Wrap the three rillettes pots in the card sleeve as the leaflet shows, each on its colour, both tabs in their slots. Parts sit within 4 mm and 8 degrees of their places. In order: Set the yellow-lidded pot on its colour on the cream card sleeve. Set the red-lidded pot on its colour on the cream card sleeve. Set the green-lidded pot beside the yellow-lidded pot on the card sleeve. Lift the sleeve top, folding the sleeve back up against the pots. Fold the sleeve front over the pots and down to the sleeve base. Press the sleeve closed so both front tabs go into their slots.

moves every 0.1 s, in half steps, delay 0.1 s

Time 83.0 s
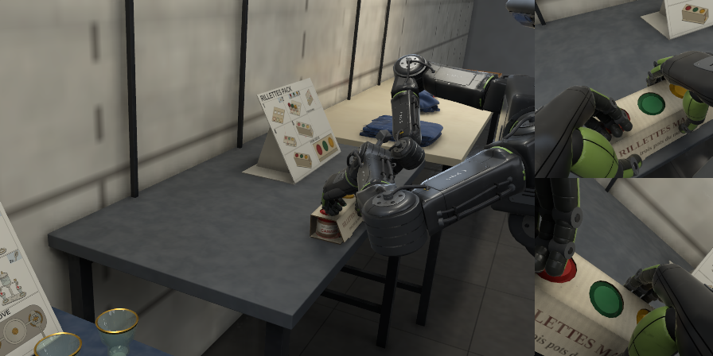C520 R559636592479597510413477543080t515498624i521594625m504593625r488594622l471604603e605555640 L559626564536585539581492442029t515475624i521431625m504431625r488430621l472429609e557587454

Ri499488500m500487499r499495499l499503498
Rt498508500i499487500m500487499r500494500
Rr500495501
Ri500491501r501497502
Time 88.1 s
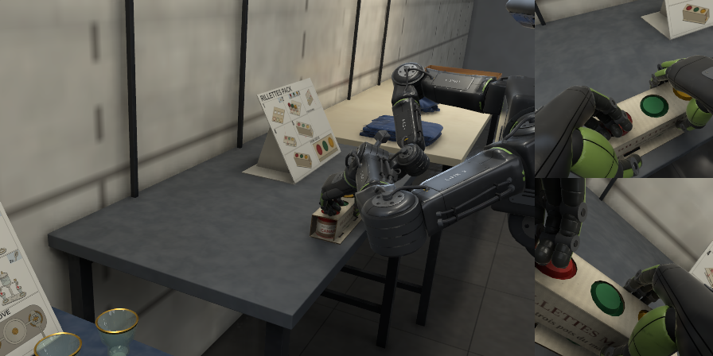C520 R559636592471595514415468542066t516509625i521590626m504590626r488591622l470607601e605561641 L558627565536585539581493442029t515475624i521431625m504431625r487428622l472429609e557587454

R504504500504500508500t500497500i500503500m500504500r500504500
Rm500502500l500499501
Rm500501500r500500499l500497502 Lr500502499
Rt500501500r500497500l500496503
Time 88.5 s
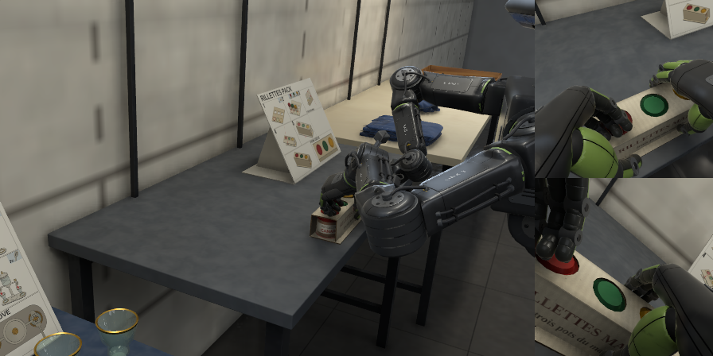C520 R559637592467593516417463541075t516504625i521595625m504594626r488596622l470607600e604563640 L558627565536585539581492442029t515475624i521431625m504431625r487428622l472429609e557587454

Rl500495503
Rt500502500m500499500l500494503 L502498500
Rt500502501l501494503 L500502500
Rr500498500 L500508500500502500500
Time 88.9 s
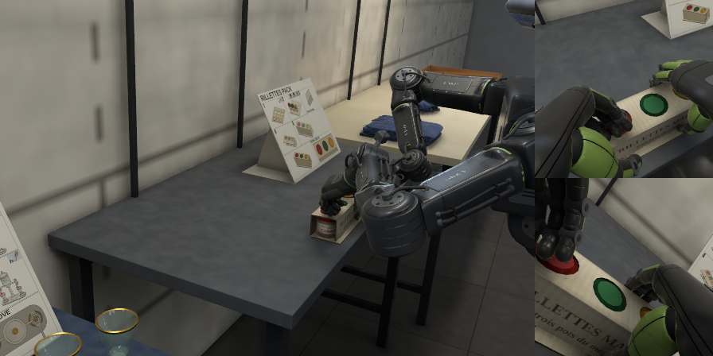C520 R559637592467593516417463541076t516504625i521595625m504594626r488594622l471600605e604563640 L558627565536585539581492442029t515475624i521431625m504431625r487430621l472429609e557587454

Rt500503501i499498501m500499500r500497500 L500512500
Rt499497500i500498501m500502499r499500500l501498501 L502516500r500500501
Rt499501500i500496501m500500499l501496502
Rt500507499i500493500m500499499r500499500 L504512498r500498502
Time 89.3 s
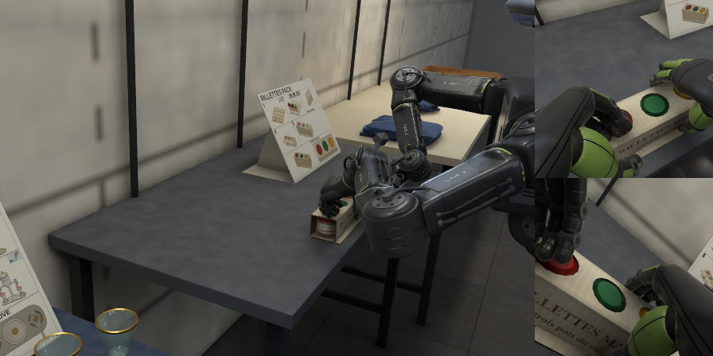C520 R559637592467593516417463541076t516504625i521596626m504594626r488594622l472595607e604563640 L557628565536585539581494441029t515475624i521431625m504431625r488433620l472429609e557588454

Rt500516500i500489501m500496500 Lr499497502
Rt501517500i500489501m500496500r500498500 Lr499496502
Rt500510500i500493501m500498500 Lr498495502
R500498500500500500500t500503500i500498500m500499500r500499500 Lr498495503
R498496502498500496500t500498500i500501500m500502500r500501500l500501500 L506508498r498494503
R498494502496500494500t500496500i500503500m500504500r500504500l500503499 L504498500
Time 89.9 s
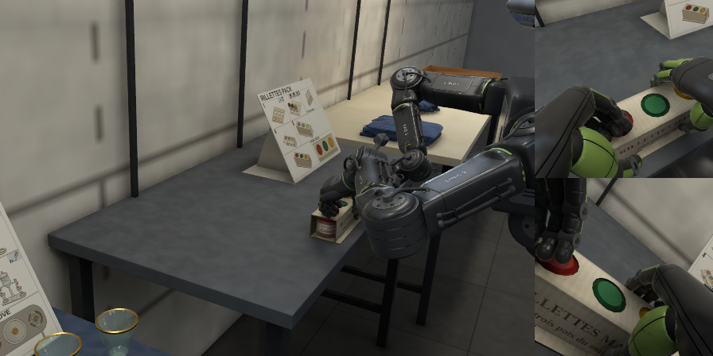C520 R559637592467593516416464541073t515506625i521594626m504593625r487594622l472591608e604563640 L557628565535585539581494441029t515475624i521431625m504431625r488433620l472429609e557588454

R498494502496502494500t500495500i500504500m500506500r500506500l500505498 L502488502r498494503
R498496502498500496500t500491500i500505500m500506500r500505500l500508496 L500488502r498494502e496488502
Rt500492500r500503500l500507497 Lr500498500
R502498500500500500500t500495499 L502496500r501503498
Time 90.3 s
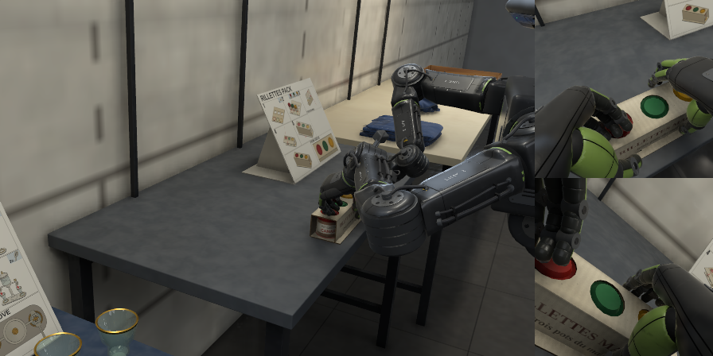C520 R558637592471595514415468542085t515499625i521599625m504599626r487600622l472596606e605562641 L557627565536585539581493441029t515475624i521431625m504431625r486427624l472429609e557587455

R504498498t500498499
Lr501503499
R502496500t500496499i500504499m500504500r500505500l500503499 L500496498
R502486500 L494488486
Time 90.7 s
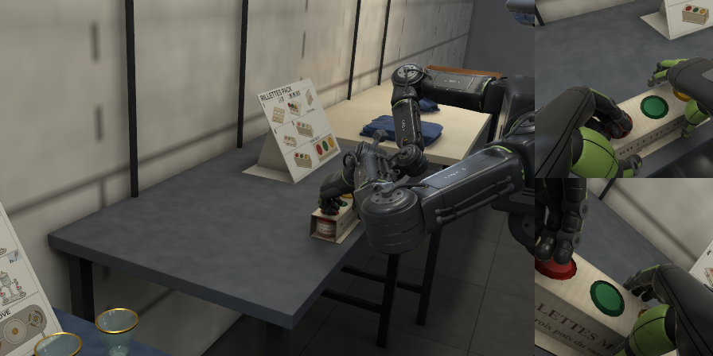C520 R558637592472595514415468542092t515493624i521601625m504601625r487601622l472601604e605562641 L557626565536585539581492441029t515475624i521431625m504431625r487430622l472429609e557586455

R500472500500500498500 L486478470
R500458500498500494500 L480468454
R500446502494502492500 L474460444
R500430504492502486500e524440516 L474458442
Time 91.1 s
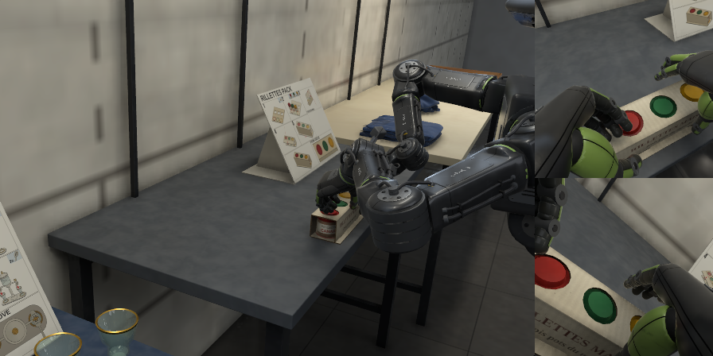C520 R558632592473596513414470542096t515490623i521604625m504604626r487605622l472602604e607558642 L554623559536585539581492441029t515475624i521431625m504431625r488431622l472429609e558583449

R504420508492502482500 L476462446
R516424528492502484500 L480470458
R532438550492500488500 L486478472
R543458570494500494500 L494488488
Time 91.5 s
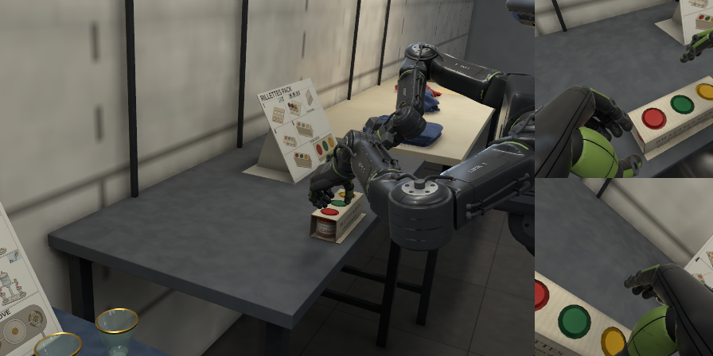C520 R560617595484598508412482545096t515489623i521605625m504604626r487606622l473602604e614546648 L548615548536585539581493441029t515475624i521431625m504431625r488431622l472429609e563576438

R551478578498500498500e604492557 L500494498
R549490576
R542492564
R534492548
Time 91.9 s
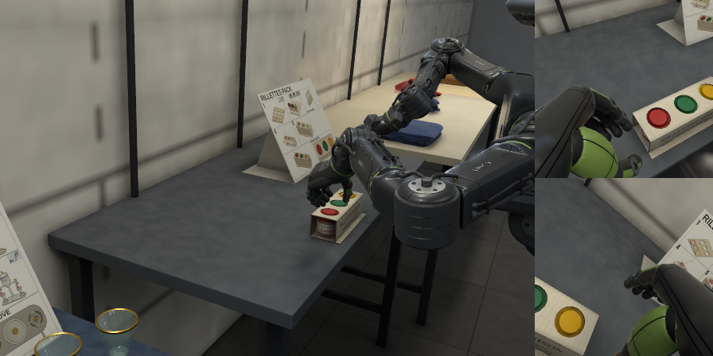C520 R569611611487599506412486545096t515489623i521605625m504604626r487606622l473602604e636544660 L548614546536585539581492441029t515475624i521431625m504431625r488431622l472429609e564575437

R524494532
R512496516
hold
hold
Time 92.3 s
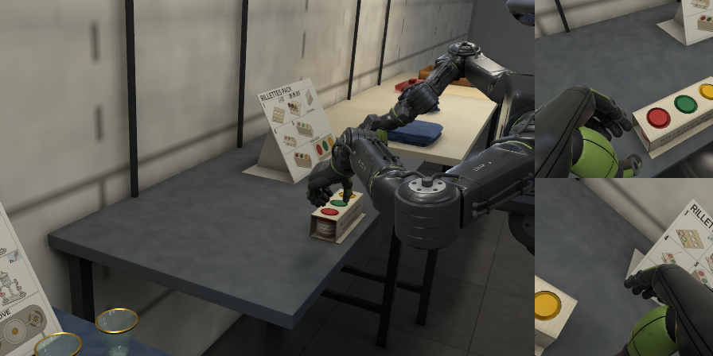C520 R574610618487599506412486545096t515489623i521605625m504604626r487606622l473602604e648546664 L548614546536585539581492441029t515475624i521431625m504431625r488431622l472429609e564575437

hold
R502498500
hold
L504498498
hold
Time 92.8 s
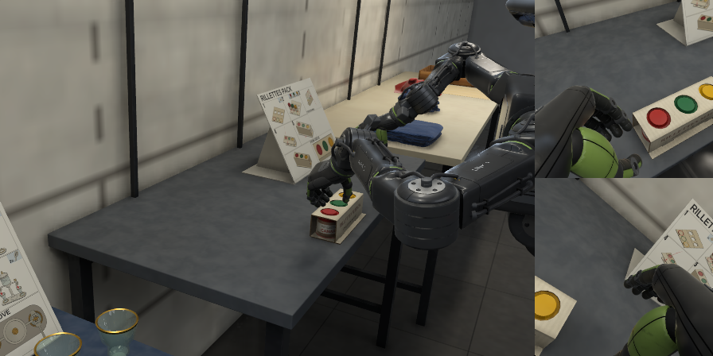C520 R574610619487599506412486545096t515489623i521605625m504604626r487606622l473602604e648546664 L548614546536585539581492441029t515475624i521431625m504431625r488431622l472429609e564575437

hold
hold
hold
hold
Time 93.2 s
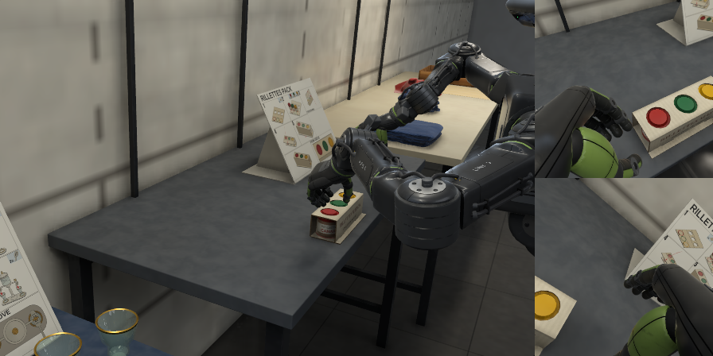C520 R574610619487599506412486545096t515489623i521605625m504604626r487606622l473602604e648546664 L548614546536585539581492441029t515475624i521431625m504431625r488431622l472429609e564575437

hold
hold
hold
hold
